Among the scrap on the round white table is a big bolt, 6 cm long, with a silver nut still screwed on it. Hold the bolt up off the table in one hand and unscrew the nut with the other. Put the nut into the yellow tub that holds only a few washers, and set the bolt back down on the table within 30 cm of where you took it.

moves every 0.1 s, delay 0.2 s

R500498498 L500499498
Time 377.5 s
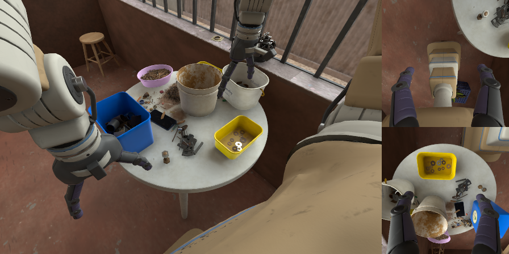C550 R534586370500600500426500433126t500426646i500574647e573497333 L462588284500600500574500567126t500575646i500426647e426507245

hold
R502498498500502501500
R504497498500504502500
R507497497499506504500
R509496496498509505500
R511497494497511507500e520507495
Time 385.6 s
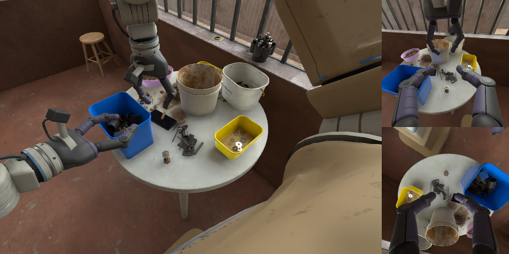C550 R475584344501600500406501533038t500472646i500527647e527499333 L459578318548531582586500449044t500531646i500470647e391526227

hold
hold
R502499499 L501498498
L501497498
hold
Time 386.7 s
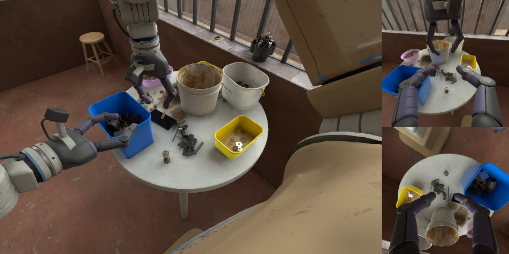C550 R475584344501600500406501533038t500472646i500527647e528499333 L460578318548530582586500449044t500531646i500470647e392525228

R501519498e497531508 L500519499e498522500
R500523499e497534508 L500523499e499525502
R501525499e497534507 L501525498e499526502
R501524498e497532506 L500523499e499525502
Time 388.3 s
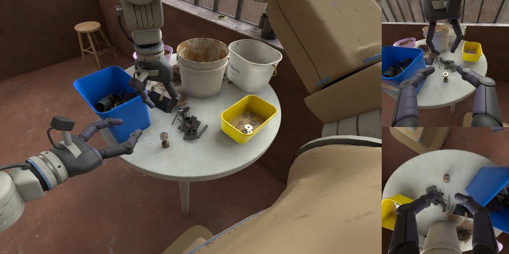C550 R477586341501600500406501533038t500472646i500527647e530508338 L462580315548530582586500449044t500531646i500470647e392527227

R501522499e498523502 L500521499e499523503
R501521499e498523502 L500521498e499522502
R501518499e498522502 L500518498e499520502
R501513499e498519501 L501514499e499516501
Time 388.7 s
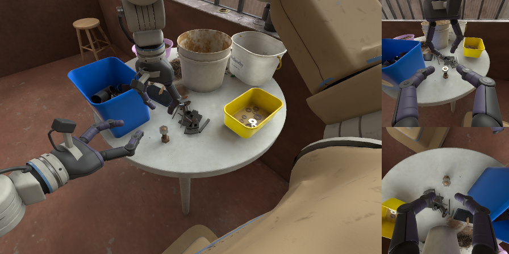C550 R478586340501600500406501533038t500472646i500527647e531508338 L463580314548530582586500449044t500531646i500470647e393527227

R501507499e498512500 L501507499e500510501
R501502498 Le499504500
hold
hold
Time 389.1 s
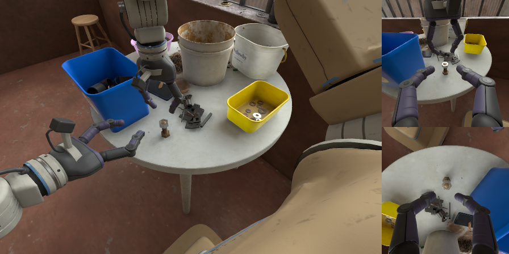C550 R480584339501600500406501533038t500472646i500527647e532507337 L465578312549530582586500449044t500531646i500470647e394524226

R500500499
hold
R500500499500501500500
R500504499500507500500e498501500
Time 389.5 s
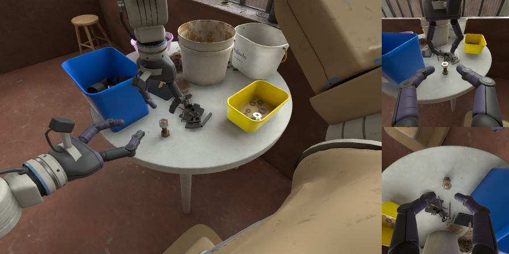C550 R480584339501600500406501533038t500472646i500527647e532507337 L464578312548530582586500449044t500531646i500470647e393524226

R499508499501513500500e497500499
R499509498501517500500e497499498
R499509498500517500500e497499498
R499509499500517500500e497499498
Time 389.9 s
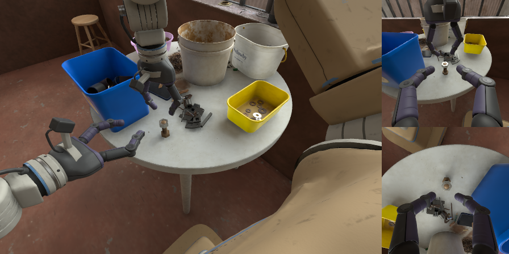C550 R479586339501600500409500542038t500472646i500527647e531507337 L464578313548530582586500449044t500531646i500470647e393525226

R499510499500516500500e496501499
R499512499500516501500e496506502
R500514499500515501500
R500516499500512500500
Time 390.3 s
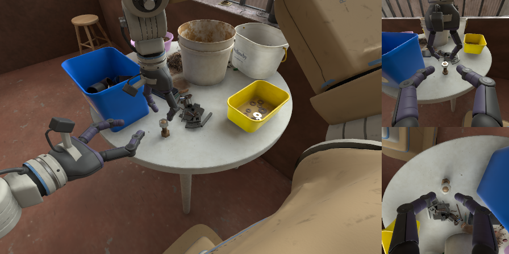C550 R479590339501600500422501562038t500472646i500527647e531506336 L464578312548530582586500449044t500531646i500470647e393524226

R500516499500507500500
R500513499
R501509499
R501504498
